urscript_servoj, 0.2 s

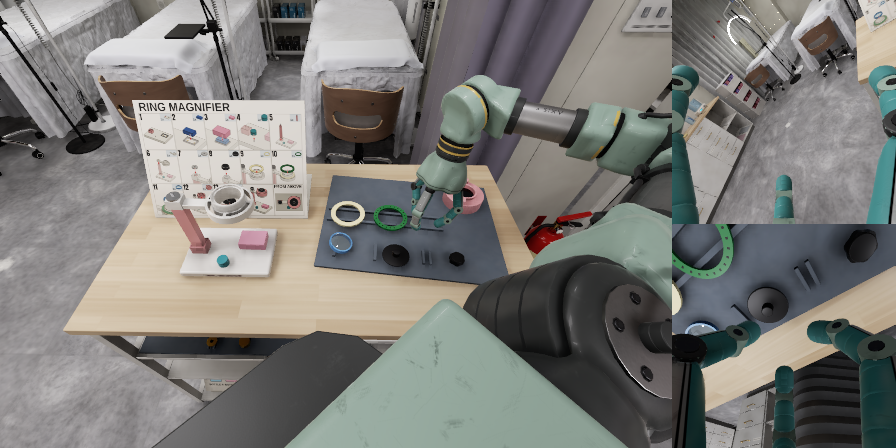R joints 114 98 -118 115 -115 102 7, 293 -475 942, -3 21 -98, -93 35 10, 46, tips 0 -31 147, 27 15 147, -26 16 147. L joints -39 28 82 131 -85 71 -156, 258 474 1122, 96 -27 -10, -28 -94 -19, 142, tips 0 82 147, 71 -41 147, -71 -41 147. Torso joints 387. Base. Head -40 49. Camera 81 -51 1419, 50 -42 -75, -64 -77 0
servoj([1.9850, 1.7039, -2.0593, 2.0104, -2.0040, 1.7883, 0.1187]) # right
rq_move(173) # right
set_thumb([0.000, -0.031, 0.147]) # right
set_index([0.027, 0.015, 0.147]) # right
set_middle([-0.026, 0.016, 0.147]) # right
servoj([-0.6869, 0.4973, 1.4329, 2.2932, -1.4821, 1.2427, -2.7280]) # left
rq_move(0) # left
set_thumb([0.000, 0.082, 0.147]) # left
set_index([0.071, -0.041, 0.147]) # left
set_middle([-0.071, -0.041, 0.147]) # left
set_torso([0.387])
set_base([0.000, 0.000, 0.0000])
set_head([-0.6974, 0.8512])

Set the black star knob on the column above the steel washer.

servoj([1.8845, 1.9012, -1.9270, 2.1082, -2.2381, 1.9036, -0.0720]) # right
set_index([0.026, 0.016, 0.147]) # right
set_middle([-0.027, 0.016, 0.147]) # right
servoj([-0.6867, 0.4979, 1.4319, 2.2931, -1.4835, 1.2419, -2.7271]) # left
set_base([0.000, 0.000, 0.0002])
